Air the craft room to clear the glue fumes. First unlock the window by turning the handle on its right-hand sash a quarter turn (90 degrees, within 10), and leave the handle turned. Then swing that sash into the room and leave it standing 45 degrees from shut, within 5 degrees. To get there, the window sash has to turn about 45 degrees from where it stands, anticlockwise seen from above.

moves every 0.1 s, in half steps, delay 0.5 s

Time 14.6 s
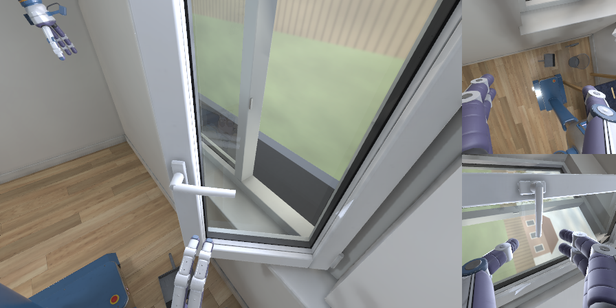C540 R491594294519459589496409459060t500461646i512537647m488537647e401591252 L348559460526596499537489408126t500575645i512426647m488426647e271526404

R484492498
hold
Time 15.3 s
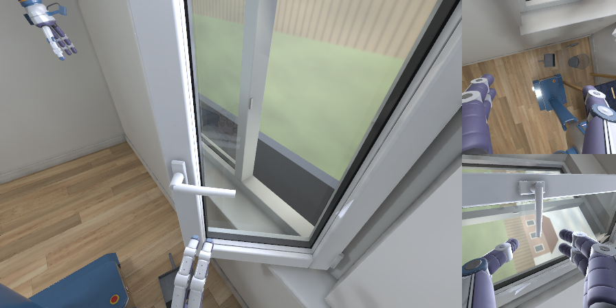C540 R491594294519459589496409459060t500461646i512537647m488537647e401591252 L348559460526596499537489408126t500575645i512426647m488426647e271526404

done
